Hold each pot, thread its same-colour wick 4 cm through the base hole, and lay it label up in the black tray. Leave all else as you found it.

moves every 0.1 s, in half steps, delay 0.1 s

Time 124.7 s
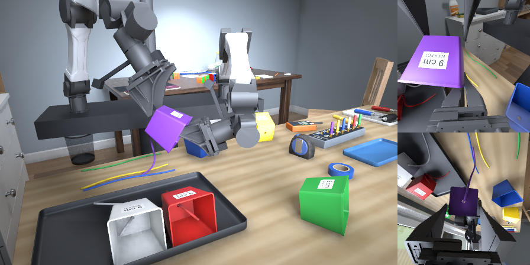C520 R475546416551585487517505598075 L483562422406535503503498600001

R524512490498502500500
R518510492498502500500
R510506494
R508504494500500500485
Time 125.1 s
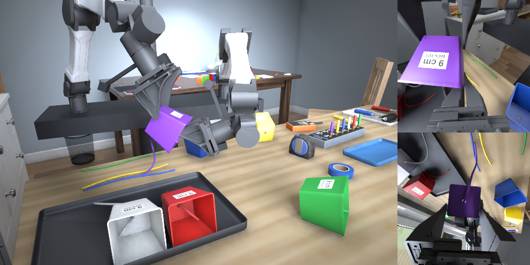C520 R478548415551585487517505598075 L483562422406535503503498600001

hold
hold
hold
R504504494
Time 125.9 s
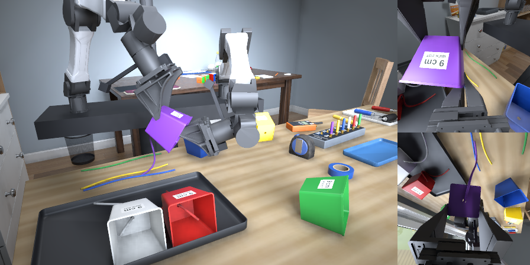C520 R479548415551585487517505598067 L483562422406535503502498600001

hold
hold
L496502502502500502521
R504504494498502500504
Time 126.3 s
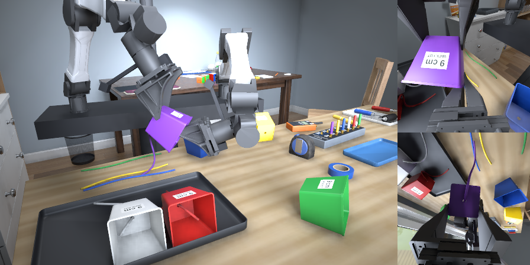C520 R479548415551585487517505599065 L483562422406535503502498600001

hold
R504504492
hold
hold
hold
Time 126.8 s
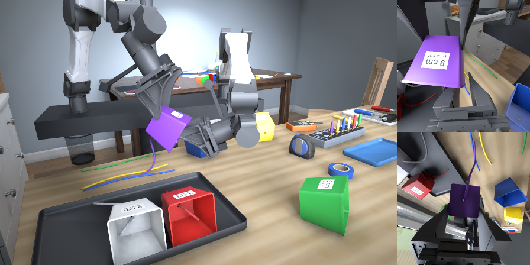C520 R479548415551585487517505599065 L483562422406535503502498600022

hold
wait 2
R492468490494502500500 L518506500502500500500
R480434486492506498500 L540510496502500498500
R464412480492516498500 L560512492500500498500
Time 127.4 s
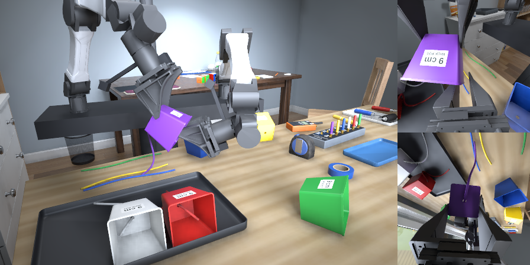C520 R478546414550586487517505598065 L485562422406535503502497600022

R452402466494530498500 L572516494500500496500
R446418454498540500500 L554520506498508482500
R448446450500542502500 L522518520494516466503
R450468450502542502500 L496506524488524454500
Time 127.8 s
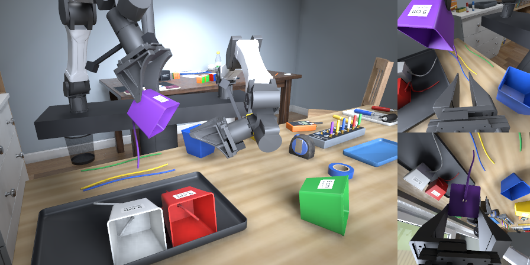C520 R467533407544587476539505592065 L495564423411546507508500600025

R454486448502542500500 L484490524480526448500
R452506446504542500500 L482476520474526444500
R450518442504542500500 L486470514470524444503
R454520432502542498500 L494472508470520446500
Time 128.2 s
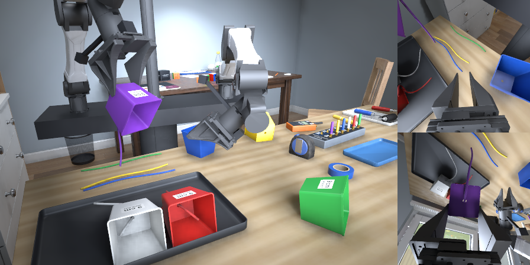C520 R460531399538587467560504580065 L493566427431572513523504597028

R458514422496544494500 L500478506472516444500
R458510416494544490500 L500484510476516444500
R458510416494542490500 L500488514476516444504
R460512410492540488500 L498490518476516444500
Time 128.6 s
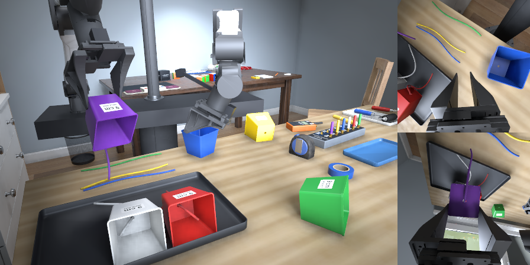C520 R450535384529585457582501558065 L493564430469595505539508592032

R467518406490538488500 L496488520476516444500
R483528400482534488500 L494488524474518444500
R501540398476526488500 L494488528474518446503
R507554402474522490500 L494488534476518446500
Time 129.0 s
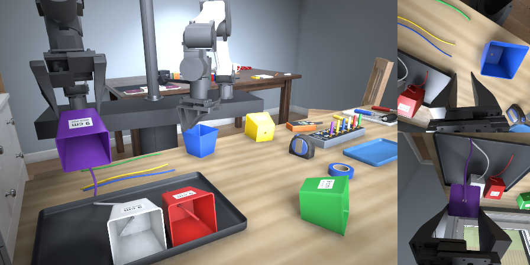C520 R446538369526579445591499541065 L492564435503600495552503586035

R510570414480520492500 L494488534476518446500
R506590424486520494500 L498488536474520446500
R502600434490518496500 L500488532472520448500
R498596444492516498500 L502490526472516456500
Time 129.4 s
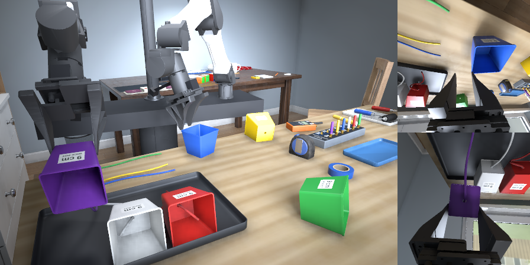C520 R449551353523570432595498530065 L492564442537590479562492578035

R498584452494514498500 L504492520474514464500
R498564458494510498500 L508494516478510472500
R500542466494508498500 L506496510484506480500
R500522474 L502494504
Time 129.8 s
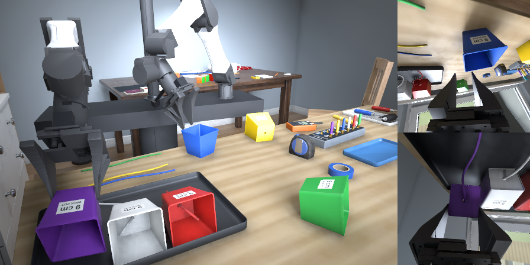C520 R449567346518569430597498524065 L493565447556574463567485573035

hold
hold
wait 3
R496504488496504498509
hold
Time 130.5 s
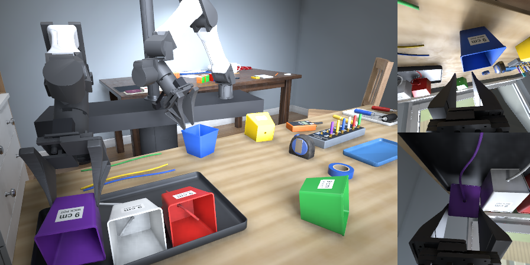C520 R449568345518568429597498523065 L494566447557573463567485573035

hold
R496508492498504500509
hold
hold
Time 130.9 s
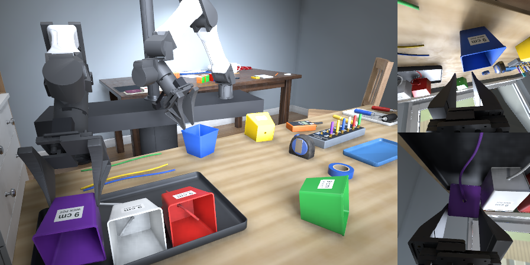C520 R449567345518568429597498523067 L494566447557573463567485573035

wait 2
R498512492498502500500 L504512498500500502500
R500516490498500500500 L510534500504500502500
R500522486 L512546498506500500500
R502526486496500500500 L518552494
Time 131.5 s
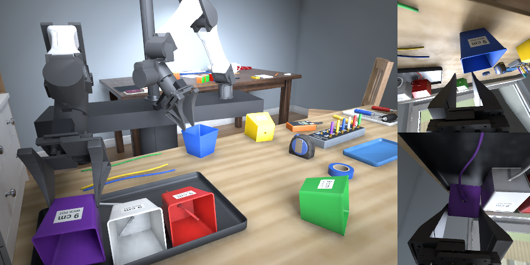C520 R449568345518568429597499523067 L494568448557574463567485573035

R500516488494500500500 L522558496
R496506494490500500500 L522556502
R498514506490500500500 L516546502
R494514516490500500500 L512536500504500500465
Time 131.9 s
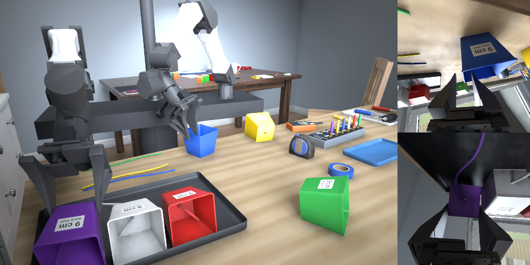C520 R450571343519565426597499523067 L497575446557574464567484573035

R496498514488500498509 L510524500
R498492514486500498500
R498496514486500500500
R498500516486500500500
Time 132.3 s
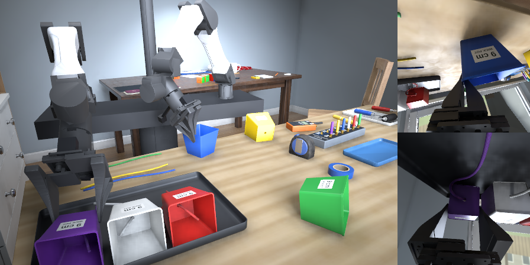C520 R449576346519561423597498523068 L498578446557574464567484572001

R498500514486500498500
R498500514490500498500
R498500512492500500500
R498502512494500502500
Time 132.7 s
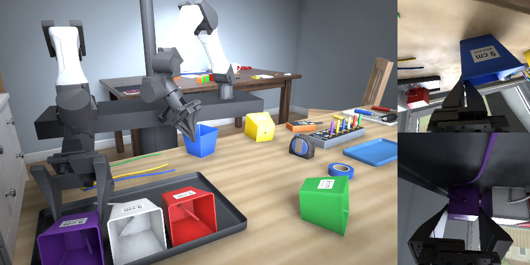C520 R449578348520554418597498523068 L498578446557574464567483572001

hold
R498502510500498502510
hold
hold
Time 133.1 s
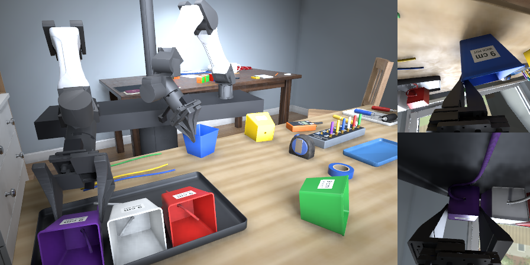C520 R448578349521550416597498523068 L498578446557574464567483572001

R500502508
hold
hold
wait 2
R500486518500500500500 L498484492498496510500
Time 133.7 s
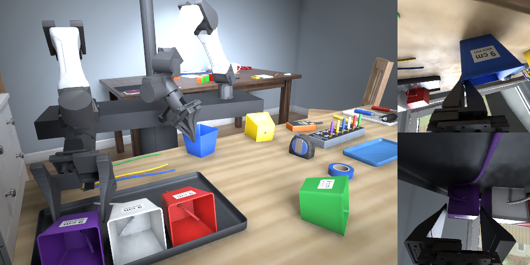C520 R448578349521550416597498523075 L498578446557574464567483572001

R498470530496502498500 L490454480494492520500
R494460548 L482440472494488534500
R494452558498496500500 L474438468492486544500
R510458570504480510500 L472444464490486550500
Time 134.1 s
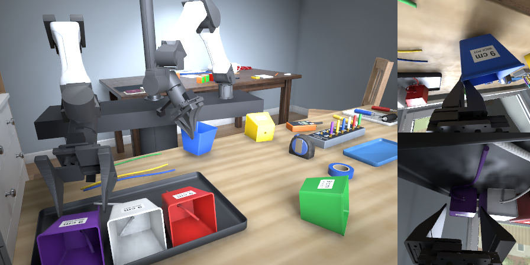C520 R447577356520551417597499523075 L497573444548581467565492576001

R530466578508462520493 L470452462490486550500
R542474574510448522500 L472460462492486548500
R544476562512444520484 L476468468494490542500
R542474550510444516500 L484474478494492532500
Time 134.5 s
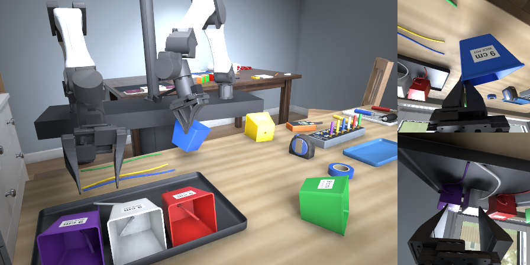C520 R453572371536561429585508551059 L492569439523593470557513581001

R542470544506442514490 L488480484494494522500
R542470546504442514500 L494484490496496514500
R542474552504442514491
R540480562504442512500
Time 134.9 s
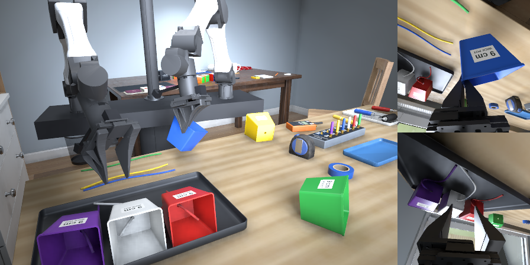C520 R458573381550570449563512577040 L491568438515594470554517582001

R536486568506442510491
R532490574506442510500
R528496580508442510492
R522512590512440510500
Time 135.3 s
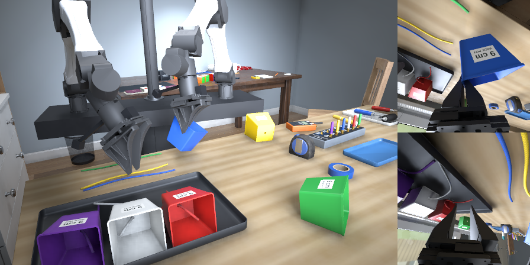C520 R464575396558578476527510596023 L491568438515594470554517582001

R513528594514442508500
R506538588516446504500
R496548584518456504500
R486554574518466506500
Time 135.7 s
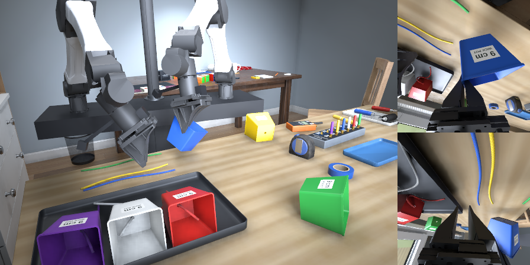C520 R466580412558581504490502600023 L491568438515594470554517582001

R484550558516476506500
R486536540
R492522526508494504500
hold
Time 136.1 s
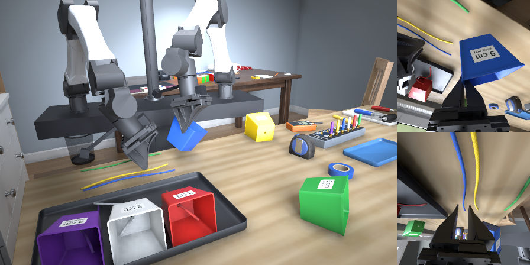C520 R464585419555582516478496597023 L491568438515594470554517582001

hold
hold
R506516502500500502500
R514522492496500500500
R510534496498500502500
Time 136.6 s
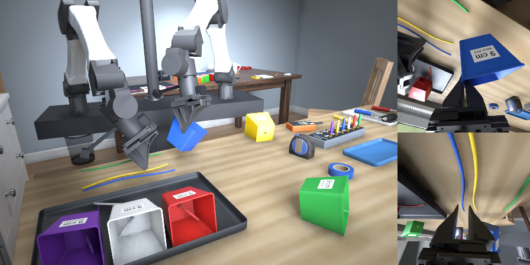C520 R464585419555582515478497597023 L491568438515594470554517582001

R502542504
R500538504
R500530502500502502500
hold
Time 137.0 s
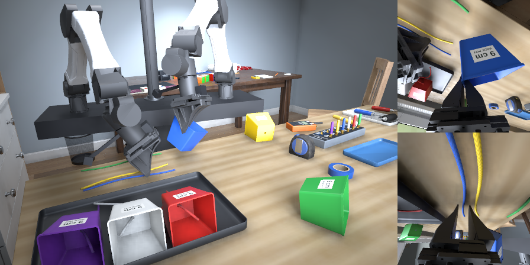C520 R465591419555582515478498597023 L491568438515594470554517582001

R498524504502500502477
hold
hold
hold
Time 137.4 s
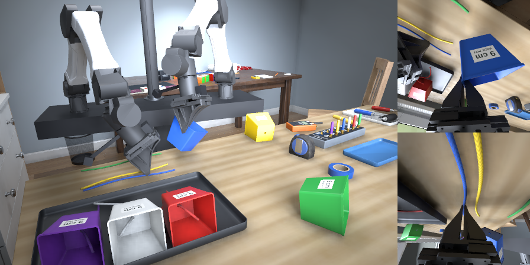C520 R465591418555582515478497598002 L491568438515594470554517582001

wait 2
R492488492496506494500 L492482486494496514500
R486452480492512486500 L482480476492492524500
R482418480486516478500 L474474464490490536500
R482394476482518470500 L470470460490488542500
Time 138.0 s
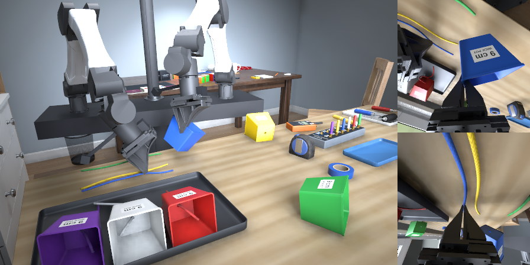C520 R463585417561579509484501599002 L488567435504595469548525584001

R486386480478518462500 L474476460492488546500
R490388490478516458500 L480484462496490548500
R492400510480512460500 L488486466500490550500
R492406522482510460500 L496488470502490550500
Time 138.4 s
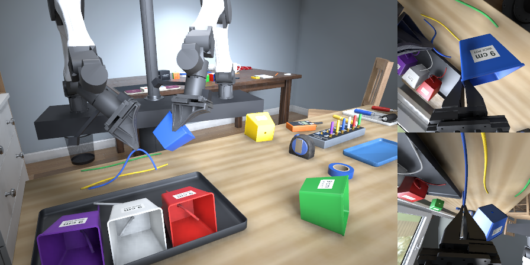C520 R461567414577563493496516599002 L484563429481592466535539585001

R492406532480512462500 L508500482508492550500
R494406534478512462500 L520510494514494548500
R496414538478506466500 L530516500518492548500
R498426542478502470500 L532514500516492550500
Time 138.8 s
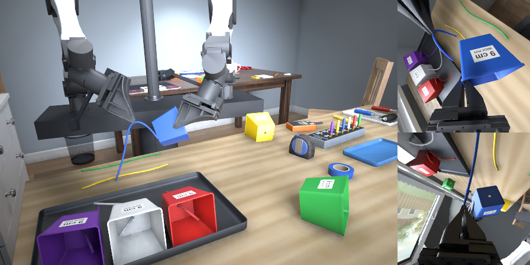C520 R459550420589541480509529595002 L486561425454583468517544588001

R496444536480500478500 L530510496512492550500
R498460530484498486500 L526506490508492550500
R500476522490498492500 L524504486506490550500
L522508486502492550500
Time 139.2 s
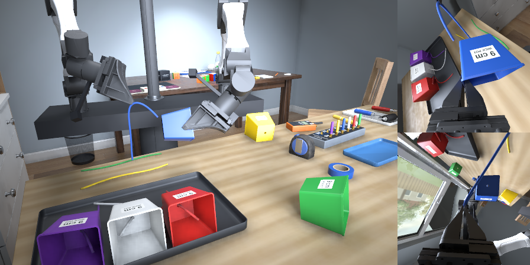C520 R459540426593526475513540591002 L492561423428562469496541591001

L518508492500494552500
L516508498500498550500
L514506508504504546500
L510502514504506540500
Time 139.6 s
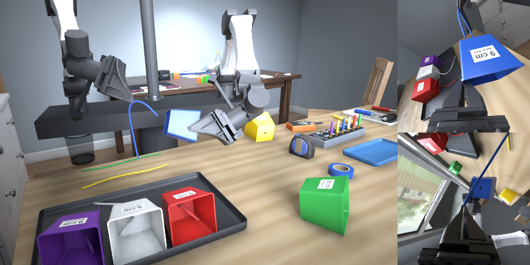C520 R459540426593526475513540591002 L494561421414539466482539590001

L506502520506506530500
L504502520506506520500
L504506514506506512500
hold
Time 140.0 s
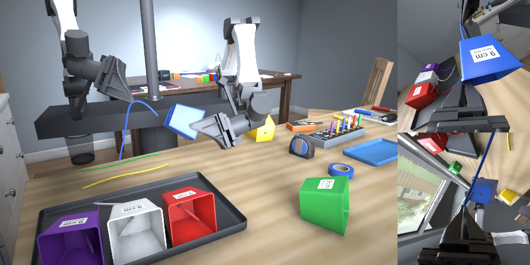C520 R459540426593526475513540591002 L495559424407524471480534592001

hold
L504506502
hold
hold
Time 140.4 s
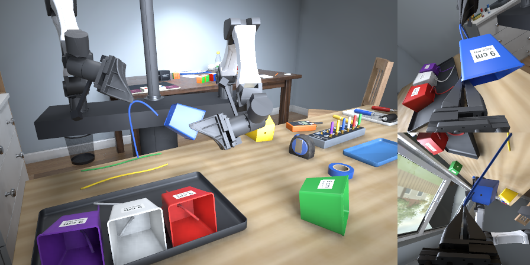C520 R459540426593526475513540591002 L494560424407524472480534592001

hold
hold
hold
hold
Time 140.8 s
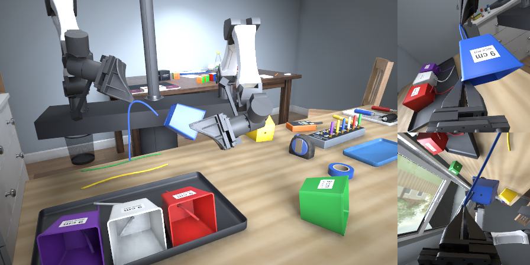C520 R459540426593526475513540591002 L494560424407524472480534592001

hold
hold
hold
hold
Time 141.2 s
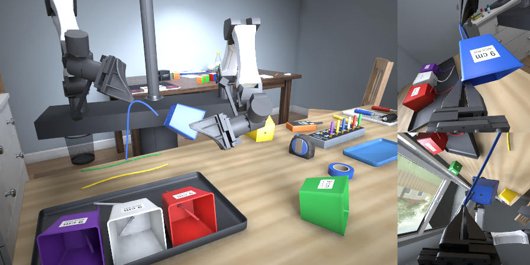C520 R459540426593526475513540591002 L494560424407524472480534592001

hold
hold
hold
hold
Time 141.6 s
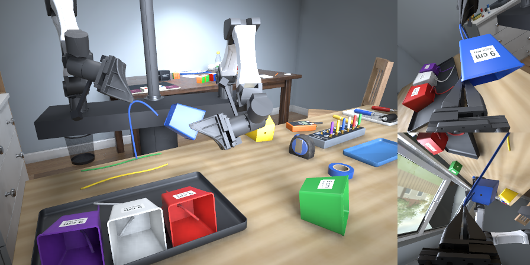C520 R459540426593526475513540591002 L494560424407524472480534592001

hold
hold
hold
hold
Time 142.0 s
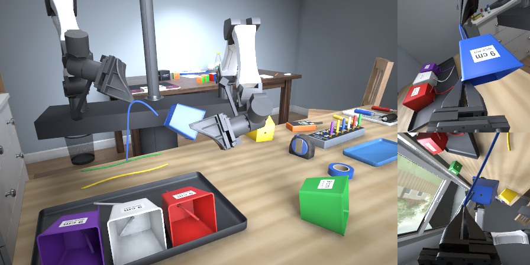C520 R459540426593526475513540591002 L495560424407524472480534592001

hold
hold
hold
hold
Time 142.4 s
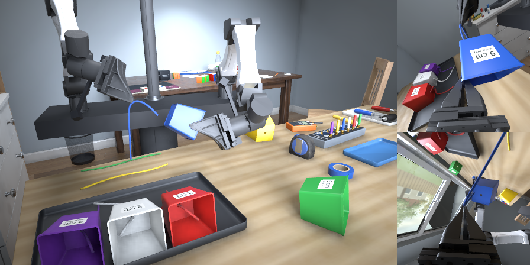C520 R459540426593526475513540591002 L495560424407524472480534592001

hold
hold
hold
hold
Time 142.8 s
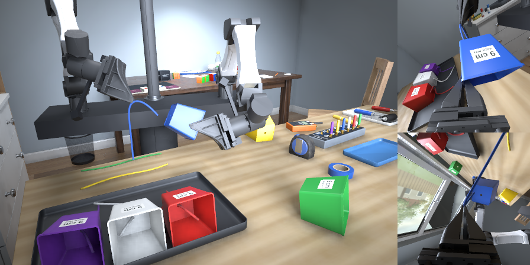C520 R459540426593526475513540591002 L495560424407524472480534592001

hold
hold
hold
hold
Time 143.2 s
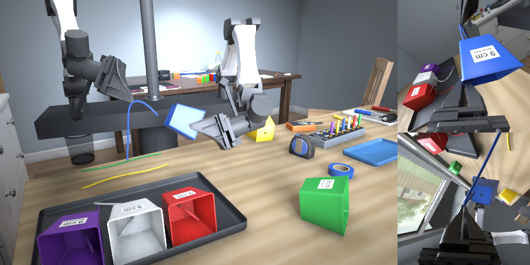C520 R459540426593526475513540591002 L495560424407524472480533592001

hold
hold
hold
hold
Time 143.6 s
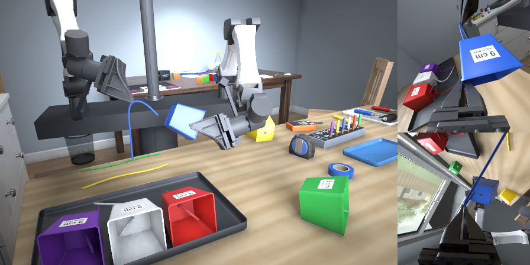C520 R459540426593526475513540591002 L495560424407524472480533592001

hold
hold
hold
hold
